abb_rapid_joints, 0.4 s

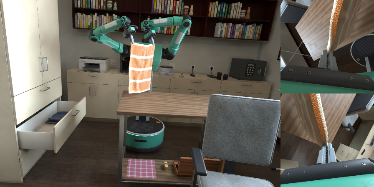R joints 117 44 -82 106 106 -81 -69, 559 -125 914, 35 37 -86, 59 63 50, 5. L joints 144 17 -94 116 123 -103 49, 369 53 913, 35 36 -87, -59 -63 -50, 4. Torso joints 610. Base. Camera 2170 22 909, -97 -3 -26, -5 100 6
T_ROB_R: MoveAbsJ [116.6,44.2,-81.9,106.3,106.2,-80.8,-69.4], vmax, fine, tool0;
T_ROB_R: g_MoveTo 4.6;
T_ROB_L: MoveAbsJ [144.2,16.8,-94.0,116.4,122.7,-102.8,49.2], vmax, fine, tool0;
T_ROB_L: g_MoveTo 4.4;
Set_torso [609.7];
Set_base [0.0,0.0,0.0];

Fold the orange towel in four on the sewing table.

T_ROB_R: MoveAbsJ [112.7,41.9,-83.7,106.2,102.1,-78.4,-69.1], vmax, fine, tool0;
T_ROB_R: g_MoveTo 5.0;
T_ROB_L: MoveAbsJ [140.0,20.0,-96.7,121.2,118.5,-99.2,50.7], vmax, fine, tool0;
T_ROB_L: g_MoveTo 4.3;
Set_base [0.0,0.1,0.0];
